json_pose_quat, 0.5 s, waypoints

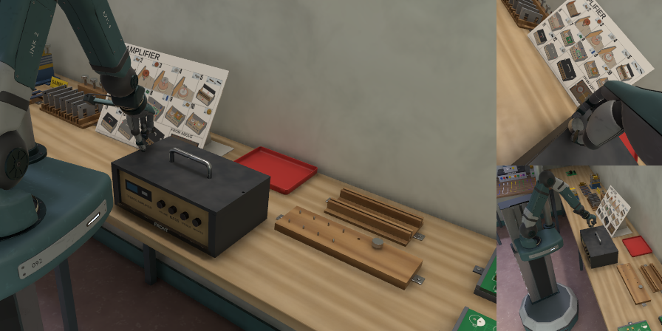R -13 505 141, 0 0 -100, -11 99 0, 6, tips 4 32 123, 19 61 125, 7 44 70. Base. Camera 663 -472 722, -32 82 -48, 92 39 5
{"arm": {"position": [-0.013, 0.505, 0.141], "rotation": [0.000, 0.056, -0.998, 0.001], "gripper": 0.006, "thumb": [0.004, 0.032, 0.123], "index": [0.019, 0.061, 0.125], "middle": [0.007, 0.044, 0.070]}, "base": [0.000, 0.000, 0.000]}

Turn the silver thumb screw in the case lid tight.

{"arm": {"position": [-0.010, 0.504, 0.141], "rotation": [0.000, 0.052, -0.999, 0.001], "gripper": 0.015, "thumb": [0.017, 0.025, 0.124], "index": [0.014, 0.069, 0.125], "middle": [0.007, 0.044, 0.069]}}
